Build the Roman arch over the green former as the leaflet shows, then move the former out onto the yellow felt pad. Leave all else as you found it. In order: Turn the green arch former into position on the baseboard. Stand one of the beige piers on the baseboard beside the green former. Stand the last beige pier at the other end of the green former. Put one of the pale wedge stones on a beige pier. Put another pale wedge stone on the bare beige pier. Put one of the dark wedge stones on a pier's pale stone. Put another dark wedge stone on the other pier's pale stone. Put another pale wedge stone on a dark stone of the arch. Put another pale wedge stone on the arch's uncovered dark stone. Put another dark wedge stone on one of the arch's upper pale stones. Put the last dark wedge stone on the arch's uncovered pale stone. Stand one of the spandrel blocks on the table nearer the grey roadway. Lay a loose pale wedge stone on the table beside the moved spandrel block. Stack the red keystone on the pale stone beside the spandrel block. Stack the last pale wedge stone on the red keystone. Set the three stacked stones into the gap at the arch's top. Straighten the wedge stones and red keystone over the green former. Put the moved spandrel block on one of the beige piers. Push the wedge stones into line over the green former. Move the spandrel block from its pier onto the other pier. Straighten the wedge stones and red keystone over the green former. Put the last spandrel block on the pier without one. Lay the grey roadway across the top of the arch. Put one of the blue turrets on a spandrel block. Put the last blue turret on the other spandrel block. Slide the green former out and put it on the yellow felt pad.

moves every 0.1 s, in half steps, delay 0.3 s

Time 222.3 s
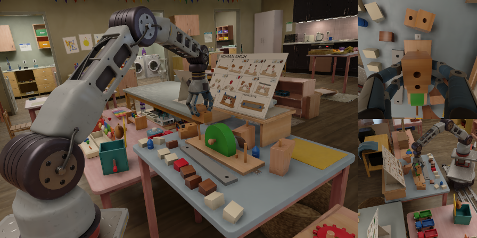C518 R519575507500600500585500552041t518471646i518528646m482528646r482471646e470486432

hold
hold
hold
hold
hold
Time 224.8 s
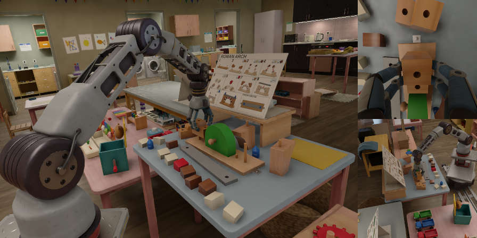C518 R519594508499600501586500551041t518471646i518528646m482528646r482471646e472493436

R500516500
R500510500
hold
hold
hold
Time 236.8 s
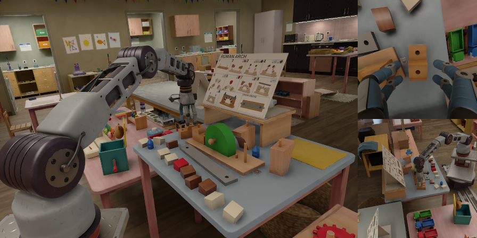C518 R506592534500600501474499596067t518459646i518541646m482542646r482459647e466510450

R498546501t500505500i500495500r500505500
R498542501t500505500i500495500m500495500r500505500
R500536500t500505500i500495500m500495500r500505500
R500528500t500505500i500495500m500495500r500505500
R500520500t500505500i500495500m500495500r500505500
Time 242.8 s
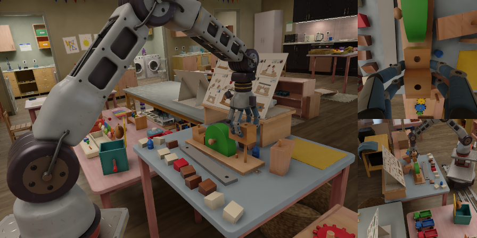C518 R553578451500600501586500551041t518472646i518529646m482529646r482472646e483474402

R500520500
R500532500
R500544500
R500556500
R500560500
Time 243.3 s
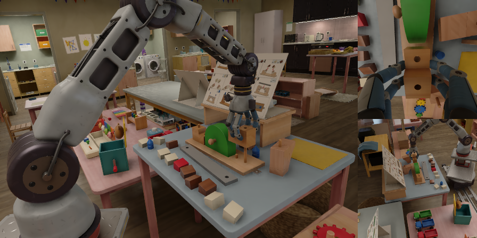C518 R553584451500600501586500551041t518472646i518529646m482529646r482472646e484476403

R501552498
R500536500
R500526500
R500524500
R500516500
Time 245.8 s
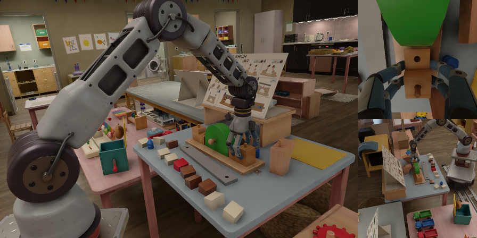C518 R553600451500600501586500551041t518472646i518529646m482529646r482472646e490482407

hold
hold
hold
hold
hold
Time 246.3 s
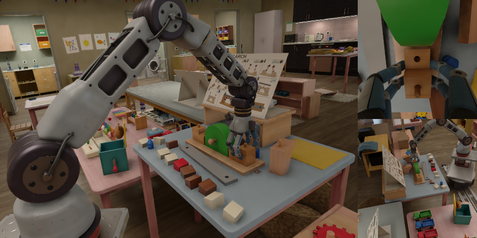C518 R553600451500600501586500551041t518472646i518529646m482529646r482472646e490482407

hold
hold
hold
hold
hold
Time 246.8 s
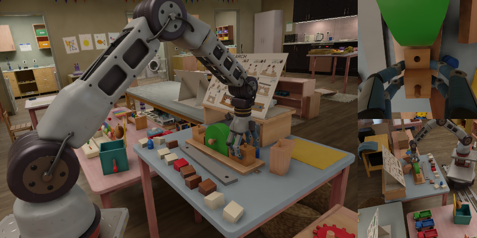C518 R553600451500600501586500551041t518472646i518529646m482529646r482472646e490482407

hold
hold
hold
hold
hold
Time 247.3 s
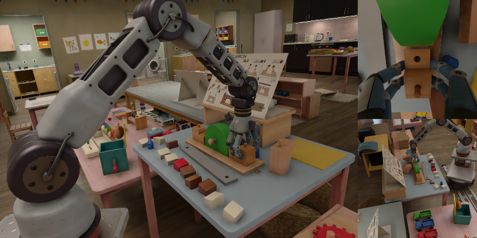C518 R553600451500600501586500551041t518472646i518529646m482529646r482472646e490482407

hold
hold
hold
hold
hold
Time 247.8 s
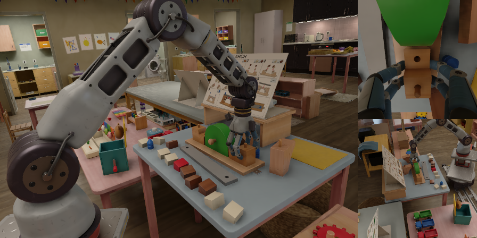C518 R553600451500600501586500551041t518472646i518529646m482529646r482472646e490482407

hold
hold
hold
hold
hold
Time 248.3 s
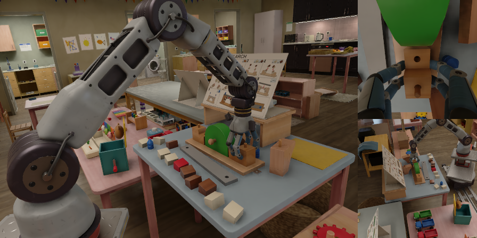C518 R553600451500600501586500551041t518472646i518529646m482529646r482472646e490482407

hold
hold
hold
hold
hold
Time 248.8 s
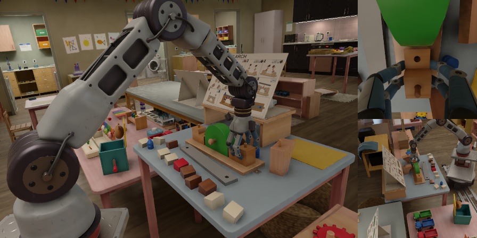C518 R553600451500600501586500551041t518472646i518529646m482529646r482472646e490482407

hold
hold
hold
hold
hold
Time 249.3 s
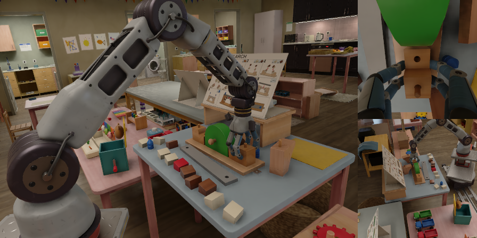C518 R553600451500600501586500551041t518472646i518529646m482529646r482472646e490482407

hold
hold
Rt500527490m500461482
hold
hold
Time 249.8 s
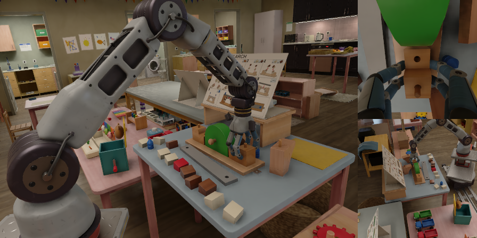C518 R553600451500600501586500551041t518472646i518529646m482529646r482472646e490482407

hold
hold
hold
hold
hold
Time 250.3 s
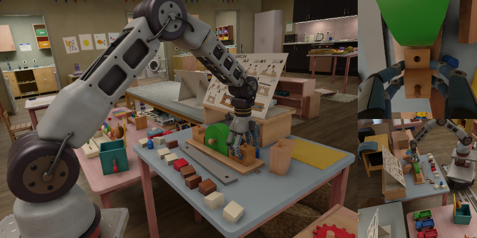C518 R553600451500600501586500551041t518472646i518529646m482529646r482472646e490482407

hold
hold
hold
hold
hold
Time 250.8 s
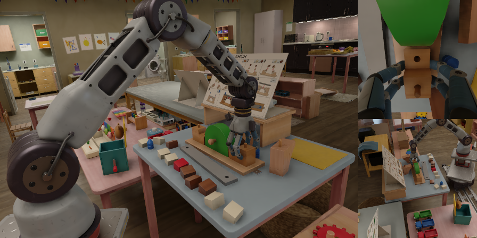C518 R553600451500600501586500551041t518472646i518529646m482529646r482472646e490482407

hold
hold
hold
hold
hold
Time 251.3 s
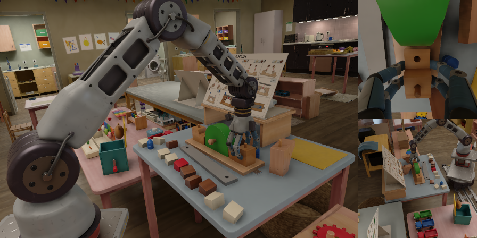C518 R553600451500600501586500551041t518472646i518529646m482529646r482472646e490482407

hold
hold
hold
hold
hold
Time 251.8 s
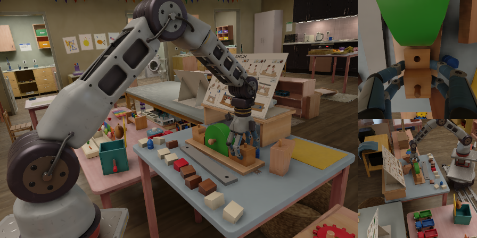C518 R553600451500600501586500551041t518472646i518529646m482529646r482472646e490482407

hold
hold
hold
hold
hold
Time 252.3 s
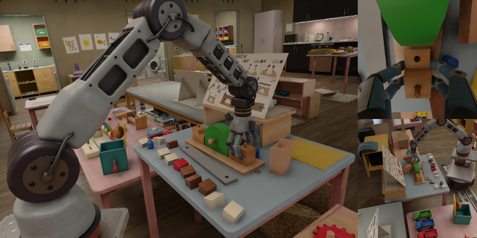C518 R553600451500600501586500551041t518472646i518529646m482529646r482472646e490482407

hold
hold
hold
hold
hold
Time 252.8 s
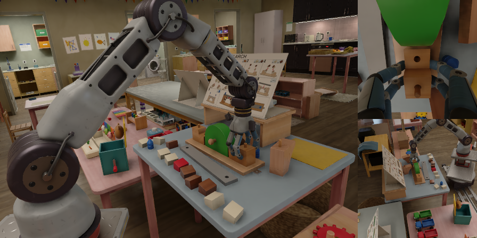C518 R553600451500600501586500551041t518472646i518529646m482529646r482472646e490482407

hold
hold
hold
Rt500526490i500463484m500462483r500537484
R500500500t500513497i500481495m500481495r500519495
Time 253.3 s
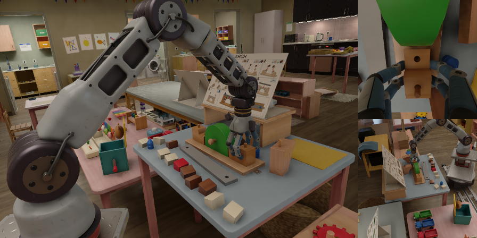C518 R553600451500600501586500551041t518472646i518529646m482529646r482472646e490482407

Rt500499500i500499500m500499500r500501500
Ri500501500m500501500r500499500
hold
Rt500500499
Rt500499500i500501500m500501500r500499500
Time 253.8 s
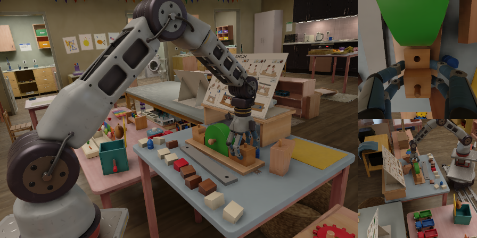C518 R553600451500600501586500551045t518470646i518531646m482531646r482470646e490482407

Rt500495500i500505500m500505500r500495500
Rt500490501i500510500m500510500r500490500
Rt500490500m500510500r500489500
R500494500t500494500m500506500r500493500
R500476500502500501500t500498500
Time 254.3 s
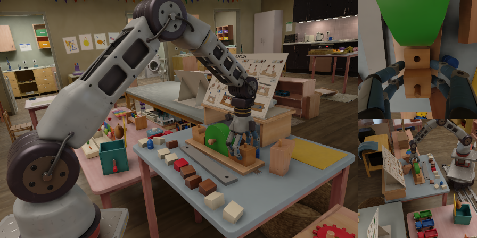C518 R553600451500600501586500551055t518464646i518536646m482536646r482465646e490482407

R499454498
R493428488503498503500
R484414476503496503500
R468422453505496504500
R452446431505496504500
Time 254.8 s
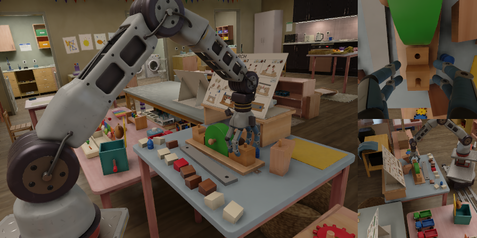C518 R553592450499600502586500552067t518458646i518541646m482541646r482458646e487478404

R445478414507496504500
R439504411506496506500
R440526409505496506500
R439534411505496504500
R441540413505496504500
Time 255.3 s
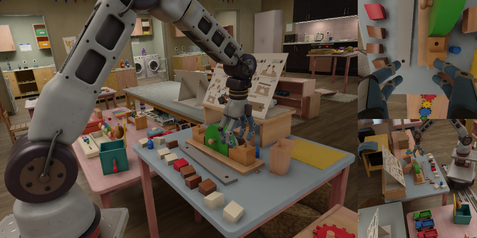C518 R541581432496600507584499555067t518458646i518541646m482541646r482458646e476464391

R441538413505496504500
R444538416505496506500
R447534421505496506500
R455534434
R464530447503498503500
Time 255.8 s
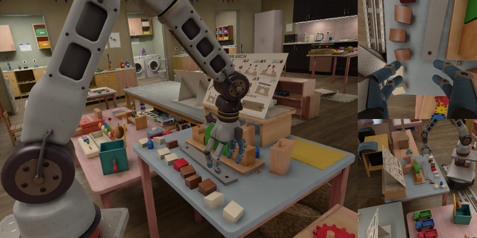C518 R526590410493599512582499558067t518458646i518541646m482541646r482458646e471459380

R477530466
R489526482
R497518495
hold
R500502500
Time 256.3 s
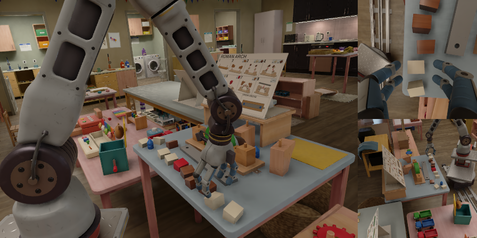C518 R518598398490598515581499559067t518458646i518541646m482541646r482458646e473459375

hold
hold
hold
hold
hold
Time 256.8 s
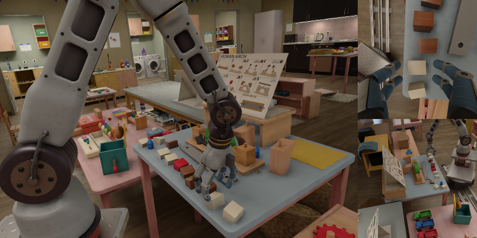C518 R518599398490598514581500559067t518458646i518541646m482541646r482458646e474459375

hold
hold
hold
hold
hold
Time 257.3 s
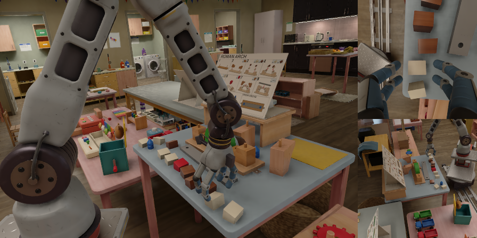C518 R518599398490598514581500559067t518458646i518541646m482541646r482458646e474459375

hold
hold
hold
hold
hold
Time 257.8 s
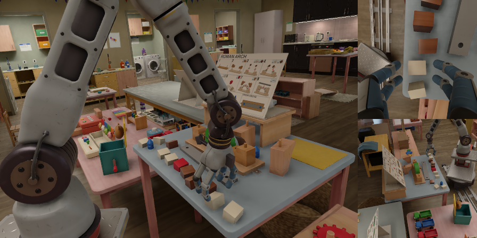C518 R518599398490598514581500559067t518458646i518541646m482541646r482458646e474459375

hold
R500514500t500502500i500498500m500498500r500502500
R498526499t500505500i500495500m500495500r500505500
R498536499
R501534498t500505500i500495500m500495500r500505500
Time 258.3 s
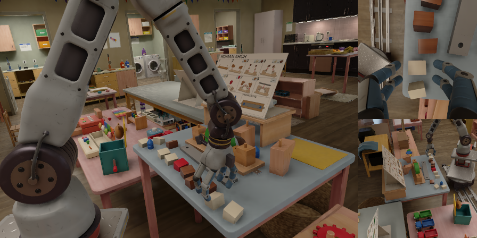C518 R518600398490598514581500559066t518459646i518541646m482541646r482459646e474459375

R501530498t500505500i500495500m500495500r500505500
R500522500t500505500i500495500m500495500r500505500
R500516500t500505500i500496500m500495500r500505500
R500510500t500504500i500496500m500495500r500505500
Rt500505500i500496500m500495500r500505500
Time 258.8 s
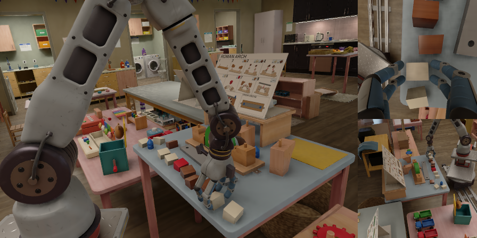C518 R518608397490598514581500559051t518467646i518534646m482534646r482466646e480463377

Rt500499500i500496500m500499500r500505500
Rt500503499i500495499m500495499r500505499
Rt500509498i500488497m500487497r500512497
Rt500514497i500481495m500480495r500519495
R500498500t500514496i500480494m500480494r500520494
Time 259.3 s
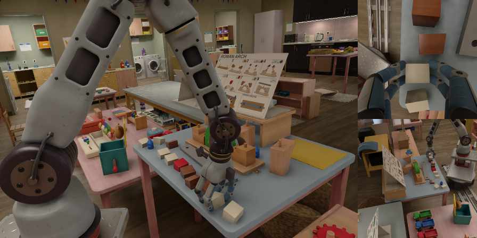C518 R518609397490598514581500559045t518470646i518531646m482531646r482470647e481464377

R500478500i500481495
R503458505
R516442530501502498500i500481495
R532440560500504500500
R542446582500504500500
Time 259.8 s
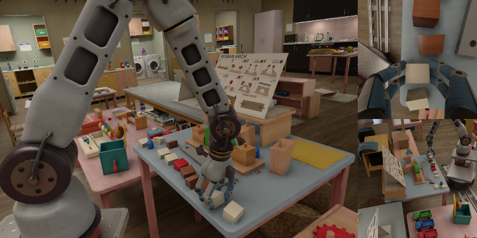C518 R518605398490598514581500559042t518471646i518530646m482529646r482471646e478462376

R549456594500504500500
R551462599500504500500
R553464600502504501500
R551464599502504501500
R551462599502504501500
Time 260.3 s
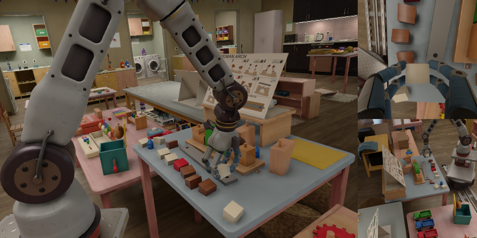C518 R530591421491599514583500556042t518471646i518530646m482529646r482471646e475461384

R551462599500504500500
R553464600500506500500
R551472599
R547484592502504499500
R533514564
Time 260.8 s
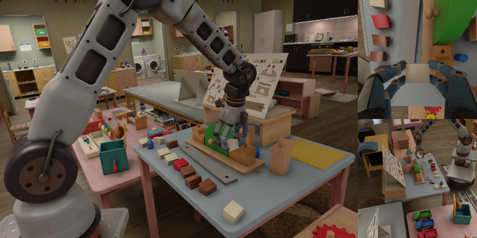C518 R543581447491598515585500552042t518471646i518530646m482529646r482471646e480468395

R519540535
R509546513
R503536503
R500520500
R498510499
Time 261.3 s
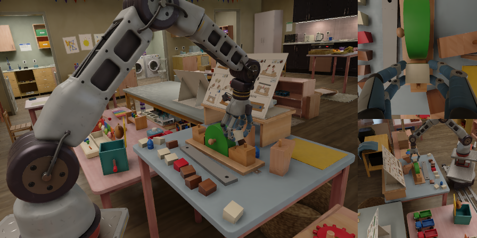C518 R549586459491598515586500551042t518471646i518530646m482529646r482471646e486477404

R500502500
hold
hold
hold
hold
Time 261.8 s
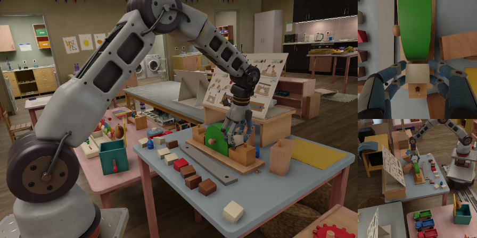C518 R549589459491598516586499551042t518471646i518530646m482529646r482471646e487478404

hold
hold
hold
hold
hold
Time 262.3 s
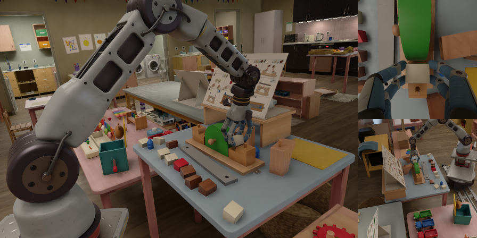C518 R549589459491598516586499551042t518471646i518530646m482529646r482471646e487478404

hold
hold
hold
hold
hold
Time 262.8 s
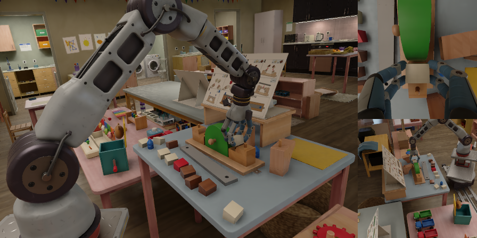C518 R549589459491598516586499551042t518471646i518530646m482529646r482471646e487478404

R498510499
R496520499
R498524499
R500518500
R500514500
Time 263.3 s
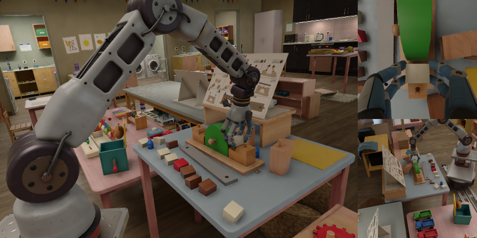C518 R548592458491598516586499551042t518471646i518530646m482529646r482471646e488479404

R500508500
R500504500
hold
hold
hold
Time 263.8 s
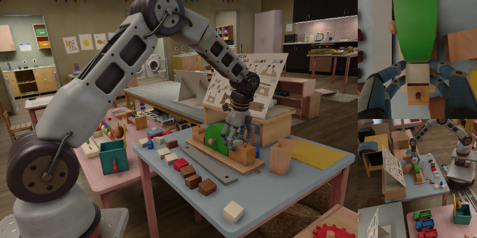C518 R549594459491598516586499551042t518471646i518530646m482529646r482471646e489480405

hold
hold
hold
hold
hold
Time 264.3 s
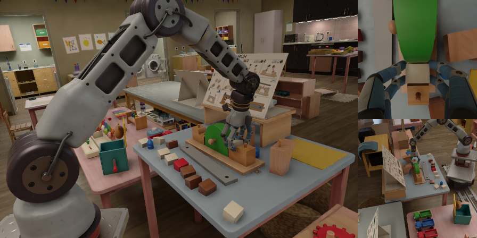C518 R549594458491598516586499551042t518472646i518530646m482529646r482471646e489480405

hold
hold
hold
hold
hold
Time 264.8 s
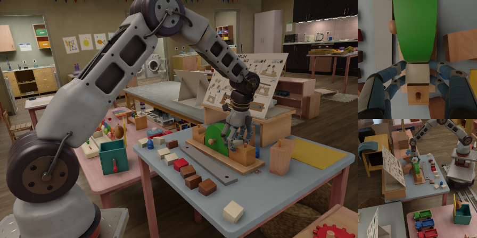C518 R548594458491598516586499551042t518472646i518530646m482529646r482471646e489480405

hold
hold
R500502500494500498500
R500502500489500495500
R500502500
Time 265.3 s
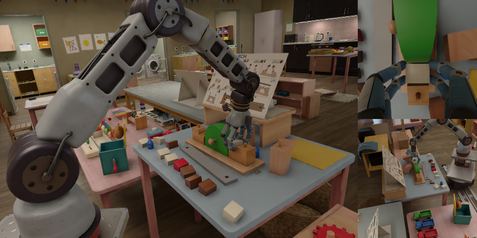C518 R548594458491598516586499551042t518472646i518530646m482529646r482471646e489480405

hold
R502502499498500499500
hold
hold
hold
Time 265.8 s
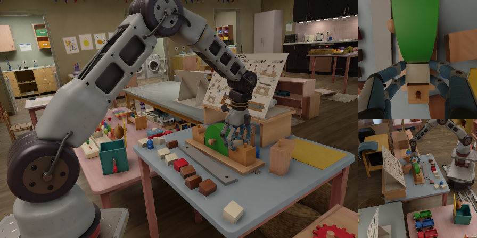C518 R549594458494599511586500551042t518471646i518530646m482529646r482471646e488480406

hold
hold
hold
hold
hold
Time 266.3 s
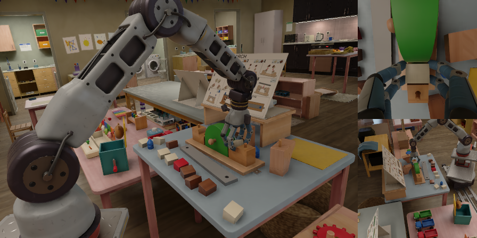C518 R549594458494599511586500551042t518471646i518530646m482529646r482471646e488480406

hold
hold
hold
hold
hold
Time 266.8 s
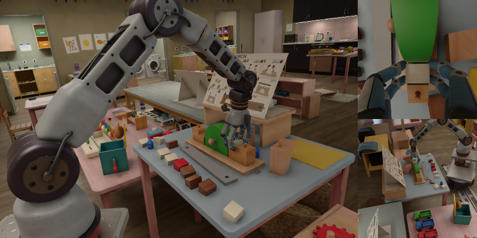C518 R549594458494599511586500551042t518471646i518530646m482529646r482471646e488480406

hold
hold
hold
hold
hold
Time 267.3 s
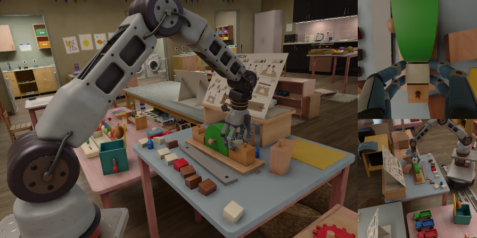C518 R549594458494599511586500551042t518471646i518530646m482529646r482471646e488480406

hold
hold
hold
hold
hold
